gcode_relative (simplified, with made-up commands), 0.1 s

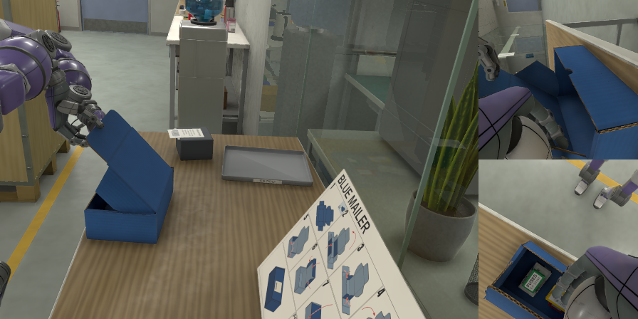R 466 -22 230, 88 -2 -47, -47 0 -88, 37, tips 16 21 124, 21 72 125, 4 72 125, -13 73 122. L 511 116 120, 86 0 -50, -4 100 -7, 9, tips 14 -33 124, 21 -56 124, 4 -58 125, -13 -59 122. Base. Camera 778 -978 636, 3 90 -42, 100 0 8

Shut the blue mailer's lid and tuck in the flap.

T1 G91 G1 X0.4 Y5.0 Z-0.7 A0.0 B0.0 C0.0 S33.3
T1 M100 (index) 0.0 -4.5 0.4
T1 M100 (middle) 0.0 -4.4 0.0
T1 M100 (ring) -0.3 -5.4 0.2
T2 G91 G1 X-8.0 Y5.7 Z9.0 A0.0 B0.0 C0.0 S27.0
T2 M100 (thumb) 1.0 -7.0 -0.9
T2 M100 (index) -0.2 6.8 -0.1
T2 M100 (middle) 0.0 6.9 -0.7
T2 M100 (ring) 0.0 7.0 -0.1
